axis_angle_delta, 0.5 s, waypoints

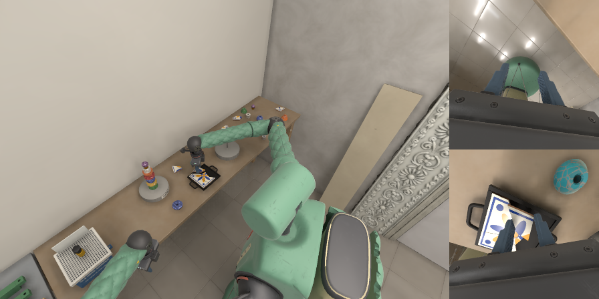R 611 -399 57, 0 0 -100, 34 -94 0, 35. L 518 172 97, 0 0 -100, 17 -98 0, 52. Base. Camera 88 359 1139, 29 -64 -71, -91 -41 -1

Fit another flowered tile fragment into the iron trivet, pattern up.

right position: 0.3 -0.1 -1.0; rotation: 0.13 -0.93 -0.34 0.9; gripper: 3.0
left position: 0.1 0.0 -0.1; rotation: 0.96 0.19 0.21 0.3
